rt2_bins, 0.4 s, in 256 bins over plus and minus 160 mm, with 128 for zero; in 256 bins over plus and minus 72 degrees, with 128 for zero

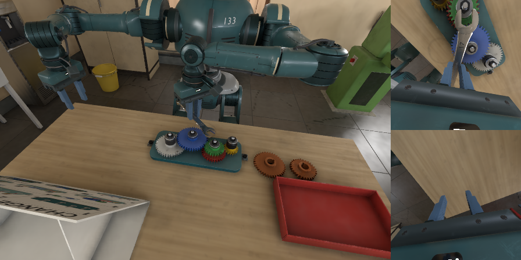R 365 -411 120, -1 0 -100, 97 -25 -1, 46. L 339 -17 103, -1 1 -100, 65 -76 -1, 17. Base. Camera 822 56 502, -71 -10 -69, -16 99 3

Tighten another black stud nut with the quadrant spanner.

0 128 128 128 128 128 128 149 131 129 112 128 128 130 255 128 128 128
